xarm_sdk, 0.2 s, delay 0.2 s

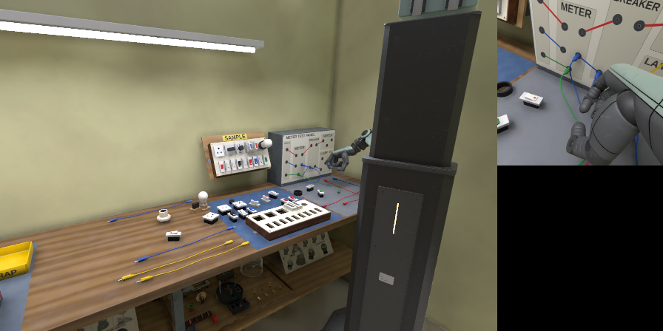R 383 420 108, -42 9 -90, 18 98 1, 9, tips 22 37 129, 24 76 130, 8 53 89, -14 48 80. Base. Camera -1118 -121 551, 76 59 -26, 62 -79 0
arm.set_servo_cartesian([382.5, 419.7, 107.6, 179.2, -25.2, 170.0])
arm.set_gripper_position(65)
arm.move_thumb(22.4, 36.6, 128.6)
arm.move_index(23.7, 76.2, 130.4)
arm.move_middle(8.3, 52.9, 89.0)
arm.move_ring(-13.7, 48.0, 79.6)
base.move(0.0, 0.0, 0.0)

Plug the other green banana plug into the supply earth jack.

arm.set_servo_cartesian([367.2, 367.7, 51.0, 178.0, -24.5, 189.4])
arm.set_gripper_position(67)
arm.move_thumb(22.5, 36.4, 128.3)
arm.move_index(24.0, 76.4, 130.0)
arm.move_middle(8.3, 52.5, 88.9)
arm.move_ring(-13.7, 48.4, 79.2)
